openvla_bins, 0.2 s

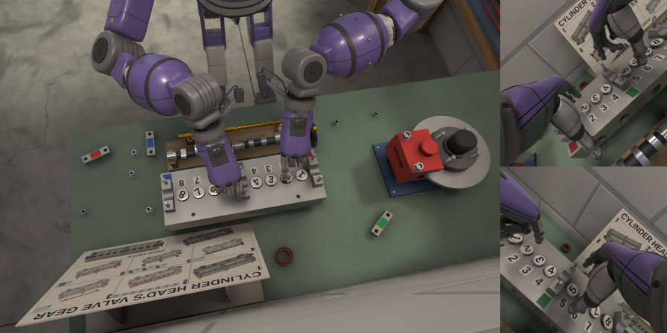R -48 29 752, -3 37 93, 37 87 -33, 54, tips 15 2 126, 19 95 126, 5 47 100, -10 40 66. L 83 -27 793, -3 36 93, 2 -93 36, 72, tips 15 12 123, 15 -106 123, 6 -44 74, -10 -41 66. Base. Camera 868, 3 -36 -93

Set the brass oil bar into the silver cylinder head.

128 128 128 128 128 128 188 129 126 128 127 130 128 128 130 121 128 128 128 128 128 128 128 128 128 190 128 128 128 128 128 128 128 128 128 128 128 128 128 128 128
